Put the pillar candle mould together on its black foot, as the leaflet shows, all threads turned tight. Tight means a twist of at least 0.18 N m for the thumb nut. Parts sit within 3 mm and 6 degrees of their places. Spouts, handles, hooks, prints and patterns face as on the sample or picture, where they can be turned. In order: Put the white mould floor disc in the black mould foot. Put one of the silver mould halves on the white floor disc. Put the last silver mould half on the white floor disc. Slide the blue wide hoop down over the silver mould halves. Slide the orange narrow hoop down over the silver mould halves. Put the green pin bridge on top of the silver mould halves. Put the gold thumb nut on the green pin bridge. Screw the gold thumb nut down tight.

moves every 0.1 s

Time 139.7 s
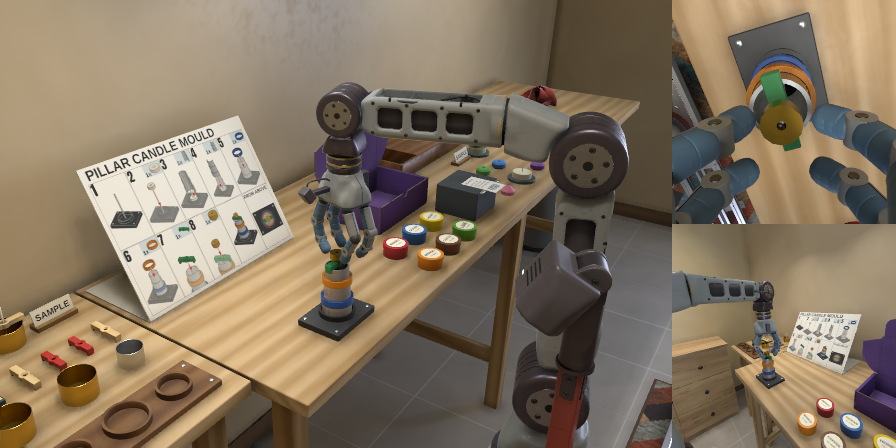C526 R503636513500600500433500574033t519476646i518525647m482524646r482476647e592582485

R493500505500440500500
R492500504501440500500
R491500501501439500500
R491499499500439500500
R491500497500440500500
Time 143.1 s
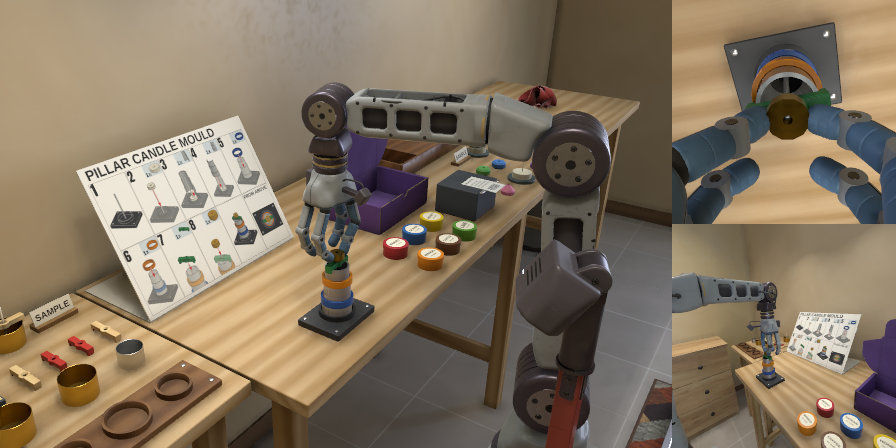C526 R498636514500600500425500434019t518486646i518520646m482524646r482476647e587582487

R506505500500558500500
R506505499500558501500
R505505498500558501500
R505504497500559501500
R504504495500559500500
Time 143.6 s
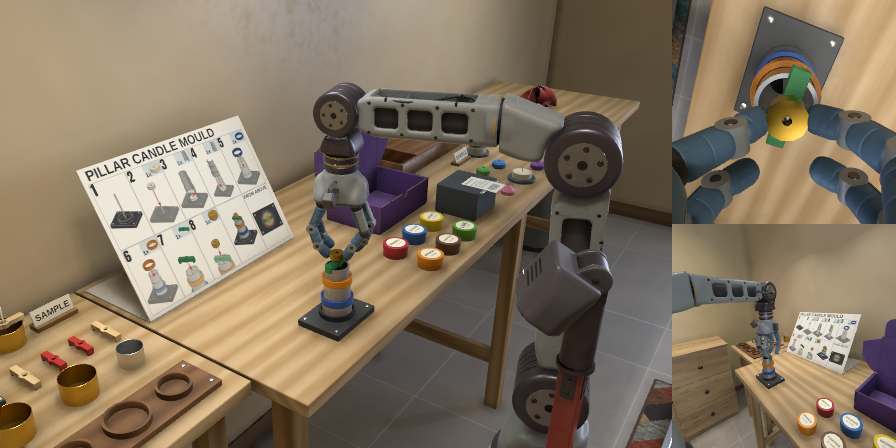C526 R502636514500600499405500532019t518485646i518520646m482524646r482476647e591582485

R503504494500558500500
R501504494500558500500
R500504493500558500500
R499504493501558500500
R498504493501558500500
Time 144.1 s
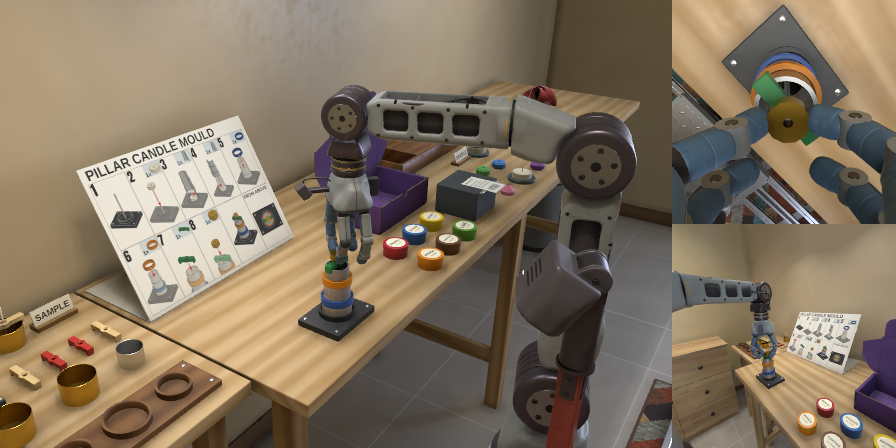C526 R505637510500600499479500598019t518486646i518520646m482524646r482476647e595582484

R496504494500558500500
R495503494499559499500
R494503495499559499500
R493503496500558499500
R493503498500558499500
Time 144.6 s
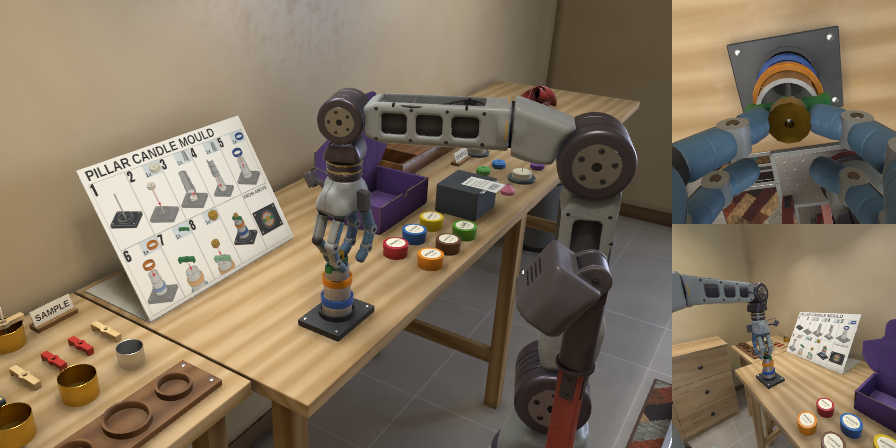C526 R503637506500600500574501568019t517486646i518522646m482524646r482476647e594582484

R493503499500555500500
R496503500500536500500
hold
hold
hold
R502500503t501513494i500488497
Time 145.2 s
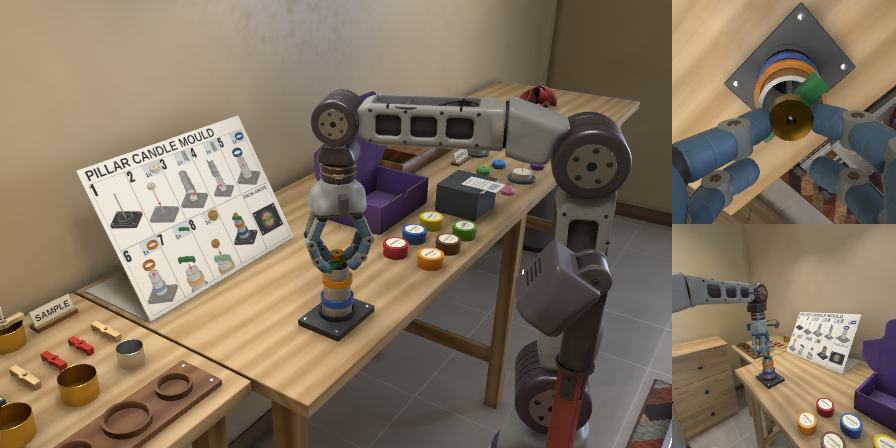C526 R500637505499600500597501523019t517487645i518522646m482524646r482476647e593582485

R502497503t500501500i500499500
R502496503t500499500i500501500m500501500r500499500
R501495503
Rt500501499i500501500m500502500r500498500
Ri500502500m500502500r500498500
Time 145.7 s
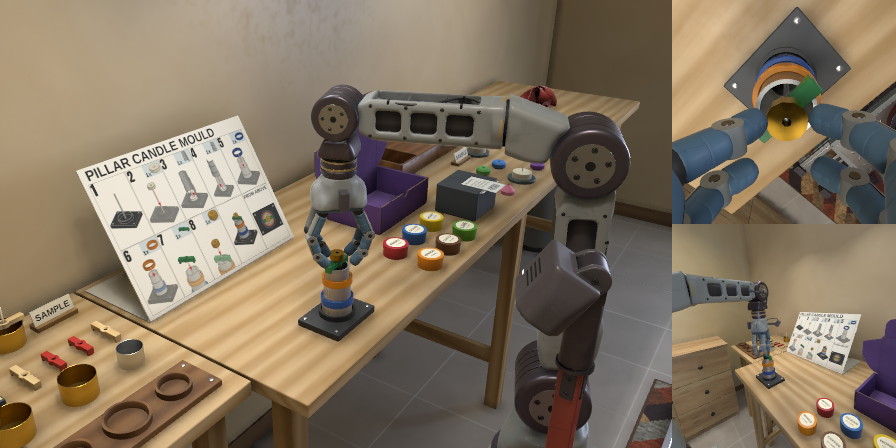C526 R501635506500600500597500522024t517483647i518523646m482525646r482475647e592582485

Rt500498499i500505500m500505500r500495500
Rt501489499i500508500m500508500r500493500
Rt502486500i500506500m500506500r500495500
Rt501491501i500502500m500502500r500498500
Rt501502501i500498500m500498500r500503500
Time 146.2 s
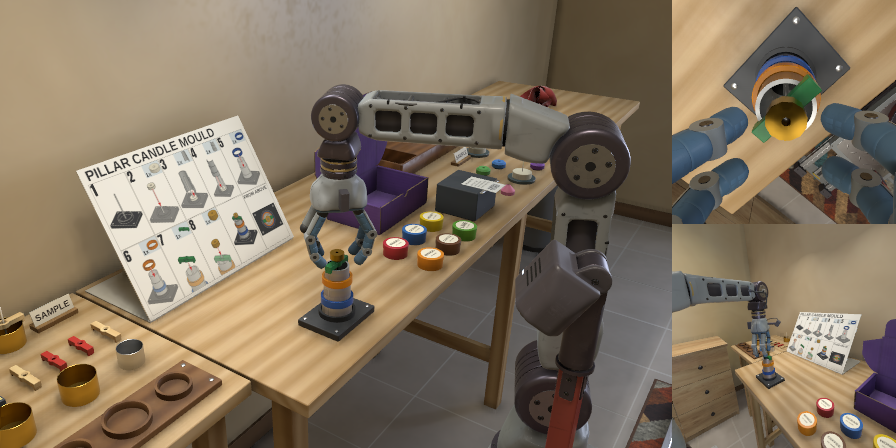C526 R501635506500600500598500522044t518470646i518530647m482532646r482468647e592582485

R501500500500495500500t500504500i500495500m500495500r500505500
R502500500500487500500t500504500i500495500m500495500r500505500
R504500501500476500500m500495500r500505500
R505500502500466500500t500503499i500496499m500496499r500504499
R505500504500455500500t500510497i500487496m500487496r500514496
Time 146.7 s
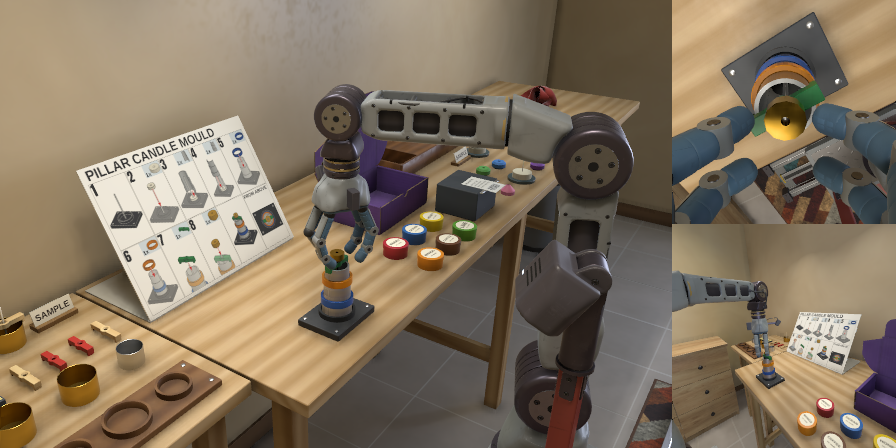C526 R502635506500600500589500546034t518475647i518525647m482526646r482474647e594582485

R506500505500447500500t500500501i500500501m500499500r500501500
R505500506500444500500t500497501i500503501
R503500506500446500500i500506502r500494502
R502500504501466500500i500503500
R501500502500487500500i500501500
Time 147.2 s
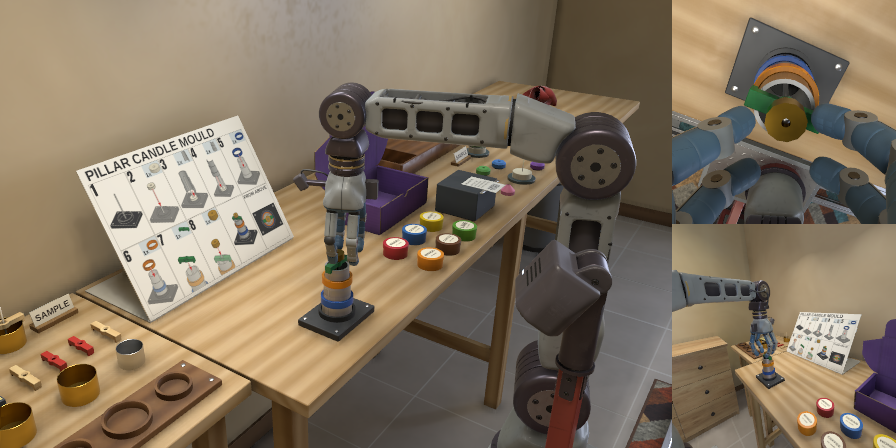C526 R504635509500600500514500599033t518476646i518525647m482524646r482476647e595582484

hold
R500500500500500500500
Rt500509500i500491500
R500500500t500525494i500482494
Rt500527491i500481493
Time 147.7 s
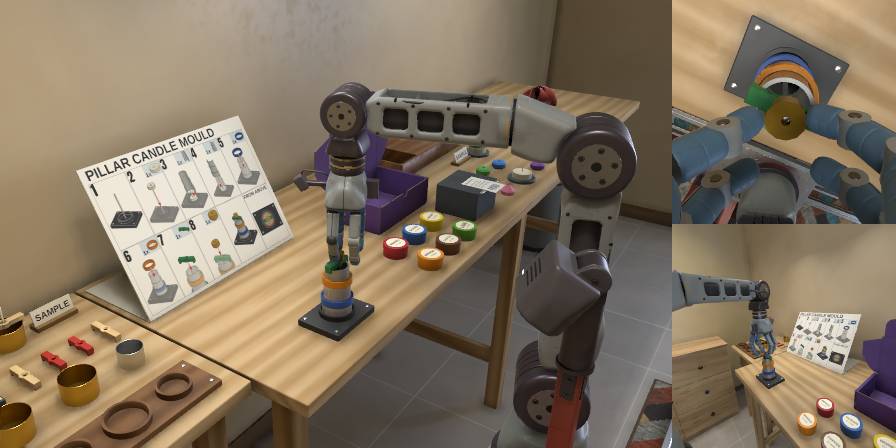C526 R504635509500600500512500599024t518481646i518521647m482524646r482476647e595582484

Rt500529487i500481493
Rt500530484i500481493
Rt500528482i500482492
Rt500528482
hold
Ri500480492
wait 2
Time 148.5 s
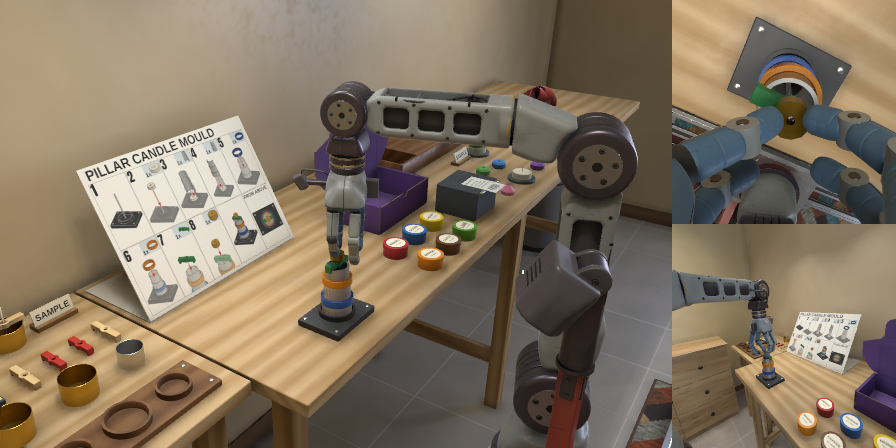C526 R504634508499600499511501599011t518493644i518519645m482524646r482476647e595582484

R501505502500503499500
R500507502500506499500
R500509501500511499500
R501510500500518499500
R500511499500529498500
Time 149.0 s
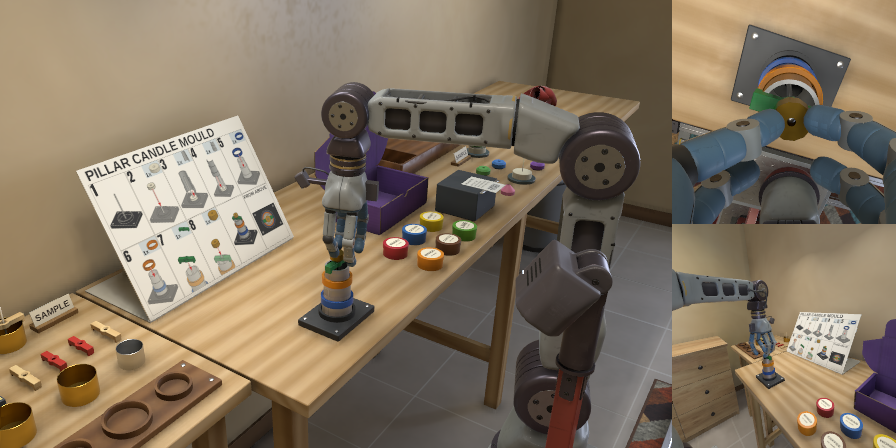C526 R504635508498600500530501595011t517493644i518520644m482524646r482476647e596582484

R499511498499539498500
R498511497499545498500
R497511497498547498500
R497511497498547498500
R497511498498545498500
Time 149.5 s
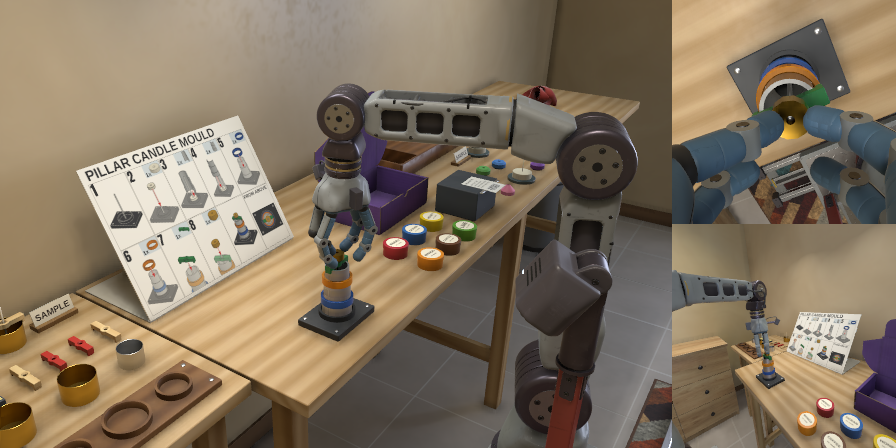C526 R501635506497600501588502547011t516493644i518519643m482524646r482476647e594582484

R500511499498530498500
R502511499
hold
hold
hold
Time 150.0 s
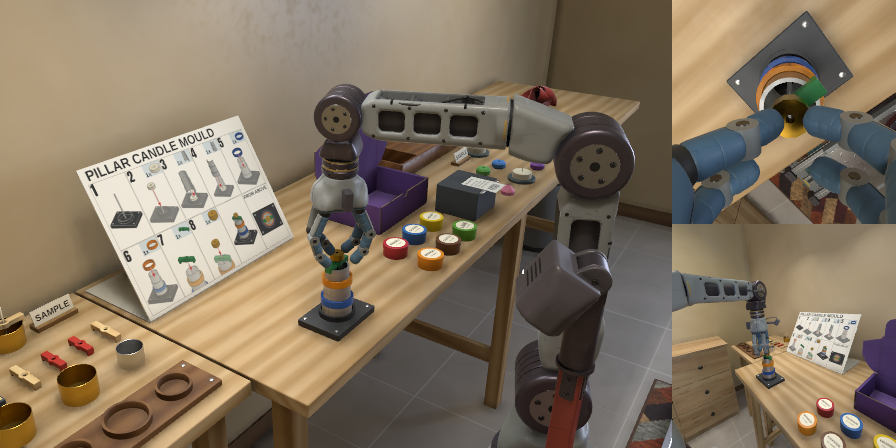C526 R501635506498600502595502531011t517493644i518519643m482524646r482476647e593582485

hold
R503511500498502498500
Rt501521488i500485496
R503508500t500507497i500494499
R503506500t500499500i500500501
R503504500i500501500m500501500r500499500
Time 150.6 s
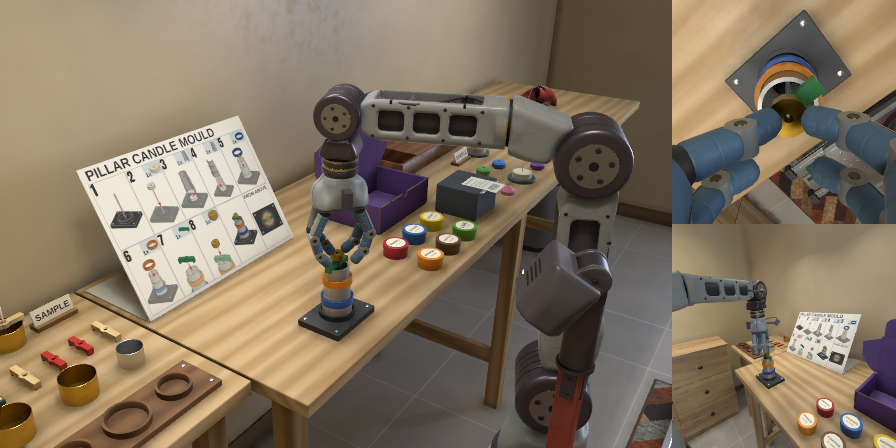C526 R501635506498600501595501531011t517492644i518518643m482524646r482476647e593582485

R502503500t500499500i500502500m500502500r500498500
R502502500i500503500
Rt500498500i500504500m500504500r500496500
Rt500490501i500509502m500507500r500493500
Rt501481501i500512502m500508500r500493500
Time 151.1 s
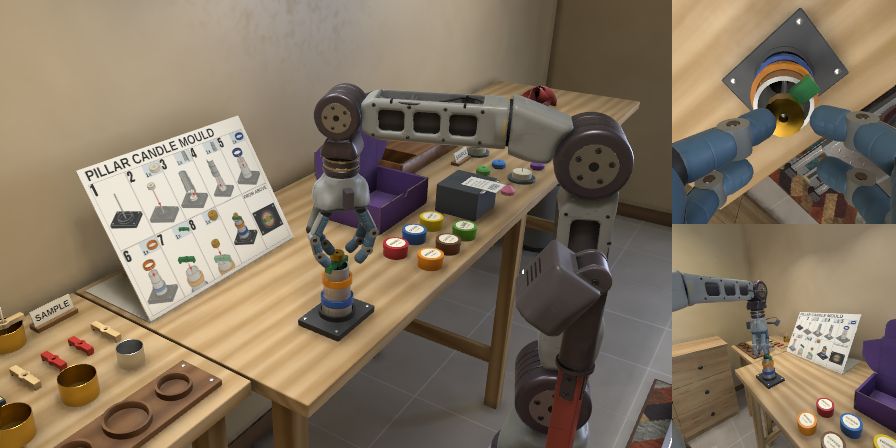C526 R502635506499600500595501530022t518487644i518525644m482530646r482470647e593582485

Rt501477502i500510502m500505500r500496500
Rt501481502i500505502m500502500r500499500
Rt500494501i500504501m500502500r500498500
R500495500t500498501i500506501m500505500r500495500
R500487500t500496500i500509500m500509500r500491500
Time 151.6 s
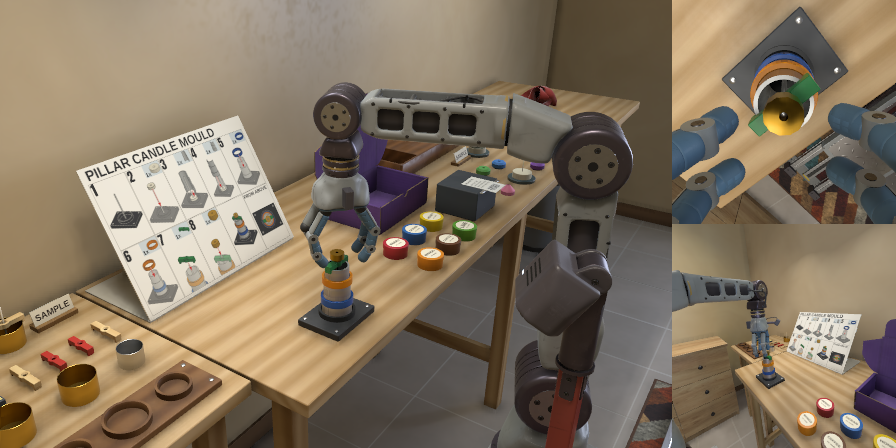C526 R502633506500600500596500530054t518465647i518536647m482536646r482465647e593582485

R502474499t500492500i500511500m500511500r500489500
R504465499i500509500
R510461497t500495500i500505500m500504500r500496500
R514464496t500498500i500501500m500501500r500500499
R513473497i500498500m500499500r500501500
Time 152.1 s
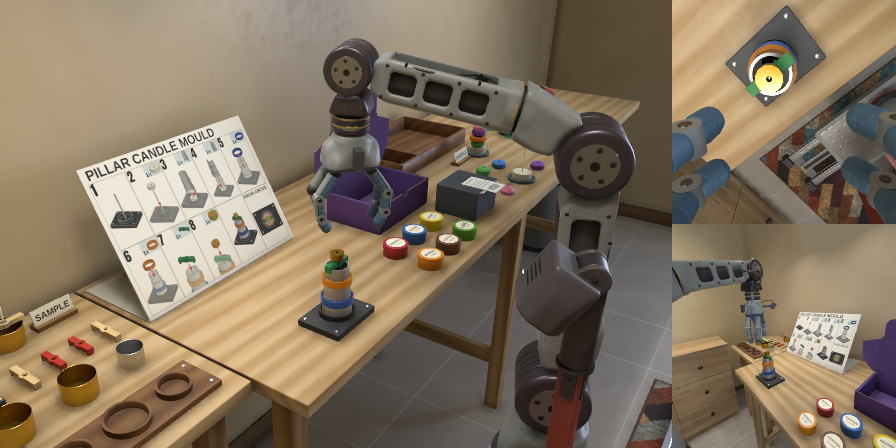C526 R506616505499600500596501530072t518457646i518545647m482545646r482457646e594582485

R508484499m500498500
R503492499
hold
R500500500
hold
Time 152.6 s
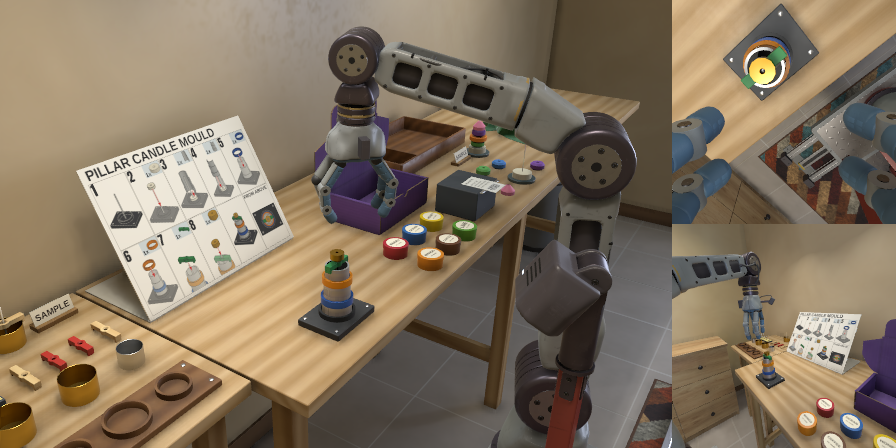C526 R508613504500600500596500530070t518457646i518543647m482543646r482457647e594582484

hold
hold
hold
hold
hold
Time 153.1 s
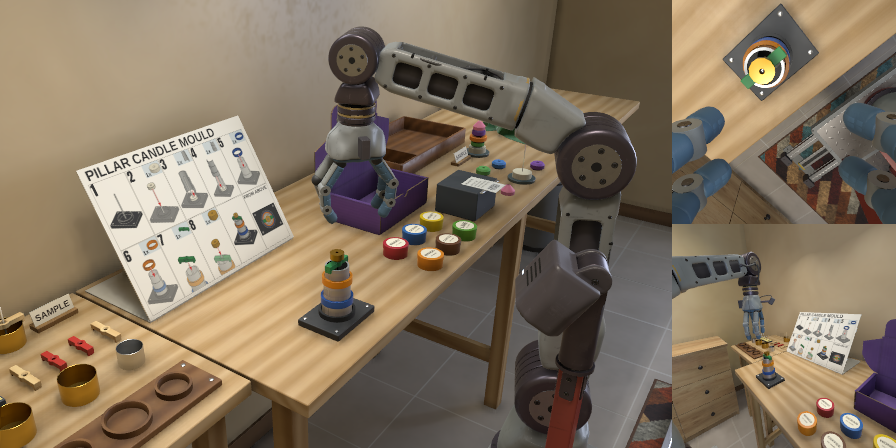C526 R508613504500600500596500530070t518457646i518543647m482543646r482457647e594582484

done
